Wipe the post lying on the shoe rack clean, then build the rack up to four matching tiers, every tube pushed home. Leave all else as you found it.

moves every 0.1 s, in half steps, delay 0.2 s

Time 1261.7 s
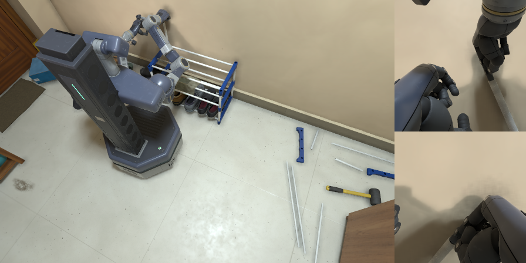C561 R427749598509588546537454581000t521544580i521544623m506543575r490540566l478538559e457760504 L401756590562557553471580447018t517476606i517430607m507456574r490460566l478461559e364803498

Ri499495497 L478540471493508528500
L484528479496508521500
L490516487497504512500
hold
Ri500495498
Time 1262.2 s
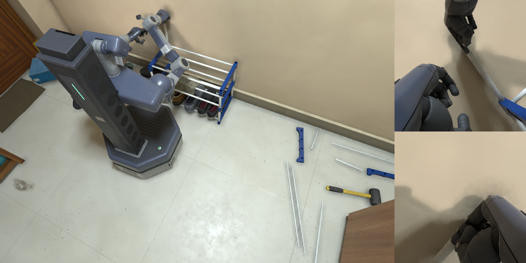C561 R427749598509588546537454581000t521544581i518545623m506543575r490540566l478538559e457760504 L394767581548575545446566448018t517476606i517430607m507456574r490460566l478461559e360805498

hold
Ri500494497
Ri501492496
Ri501491496
Ri502490496 L503502500
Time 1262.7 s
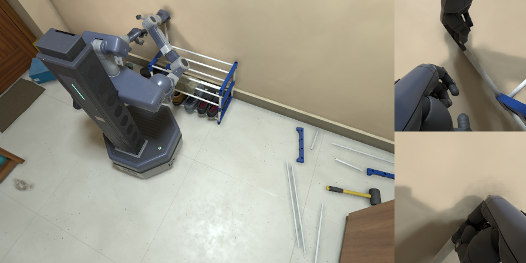C561 R427749598509588546537454581000t521544581i517547624m506543575r490540566l478538559e457760504 L393768580547576544445565447018t517476606i517430607m507456574r490460566l478461559e359805498

Ri501492497
Ri502490495 L503502500
hold
hold
hold
